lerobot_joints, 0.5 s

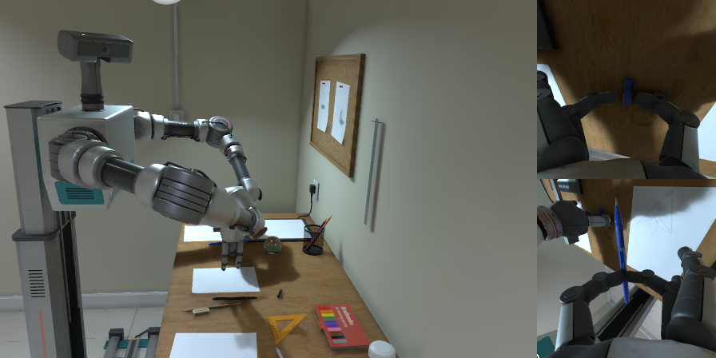R joints 89 44 -118 104 -58 38 -67, 455 -73 141, -13 62 -78, 17 -76 -63, 0, tips 0 -12 129, 23 77 145, 0 6 131, -23 78 145. L joints 88 21 -124 91 -96 65 -17, 480 148 8, -1 18 -98, 0 -98 -18, 22, tips 0 21 129, 23 -102 129, 0 -19 131, -23 -102 130. Torso joints 691. Base. Camera 425 -1299 697, 12 96 -26, 99 -12 4
{"right_j1.pos": 89.0, "right_j2.pos": 44.2, "right_j3.pos": -117.8, "right_j4.pos": 104.3, "right_j5.pos": -57.6, "right_j6.pos": 37.9, "right_j7.pos": -67.3, "right_grip.pos": 0, "right_thumb_x.pos": 0.0, "right_thumb_y.pos": -12.4, "right_thumb_z.pos": 129.4, "right_index_x.pos": 23.0, "right_index_y.pos": 77.4, "right_index_z.pos": 145.0, "right_middle_x.pos": 0.0, "right_middle_y.pos": 5.7, "right_middle_z.pos": 131.3, "right_ring_x.pos": -23.0, "right_ring_y.pos": 77.9, "right_ring_z.pos": 145.3, "left_j1.pos": 88.1, "left_j2.pos": 21.4, "left_j3.pos": -124.1, "left_j4.pos": 91.0, "left_j5.pos": -96.0, "left_j6.pos": 65.1, "left_j7.pos": -17.4, "left_grip.pos": 18, "left_thumb_x.pos": 0.0, "left_thumb_y.pos": 20.9, "left_thumb_z.pos": 129.2, "left_index_x.pos": 23.0, "left_index_y.pos": -102.5, "left_index_z.pos": 129.1, "left_middle_x.pos": 0.0, "left_middle_y.pos": -19.0, "left_middle_z.pos": 130.8, "left_ring_x.pos": -23.0, "left_ring_y.pos": -101.9, "left_ring_z.pos": 129.7, "t1.pos": 691.5, "forward.pos": 0.0, "left.pos": 0.0, "turn_left.pos": 0.0}

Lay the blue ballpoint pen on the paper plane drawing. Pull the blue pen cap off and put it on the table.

{"right_j1.pos": 98.7, "right_j2.pos": 33.0, "right_j3.pos": -125.3, "right_j4.pos": 105.1, "right_j5.pos": -71.8, "right_j6.pos": 40.1, "right_j7.pos": -42.9, "right_grip.pos": 0, "right_thumb_x.pos": 0.0, "right_thumb_y.pos": -8.3, "right_thumb_z.pos": 127.5, "right_index_x.pos": 23.0, "right_index_y.pos": 76.8, "right_index_z.pos": 145.5, "right_middle_x.pos": 0.0, "right_middle_y.pos": -2.4, "right_middle_z.pos": 125.4, "right_ring_x.pos": -23.0, "right_ring_y.pos": 77.8, "right_ring_z.pos": 145.4, "left_j1.pos": 96.9, "left_j2.pos": 29.0, "left_j3.pos": -123.3, "left_j4.pos": 103.9, "left_j5.pos": -102.5, "left_j6.pos": 64.3, "left_j7.pos": -14.1, "left_grip.pos": 18, "left_thumb_x.pos": 0.0, "left_thumb_y.pos": 20.7, "left_thumb_z.pos": 129.2, "left_index_x.pos": 23.0, "left_index_y.pos": -101.7, "left_index_z.pos": 129.9, "left_middle_x.pos": 0.0, "left_middle_y.pos": -18.6, "left_middle_z.pos": 130.8, "left_ring_x.pos": -23.0, "left_ring_y.pos": -101.5, "left_ring_z.pos": 130.0, "t1.pos": 689.5, "forward.pos": 0.0, "left.pos": -0.2, "turn_left.pos": 0.0}
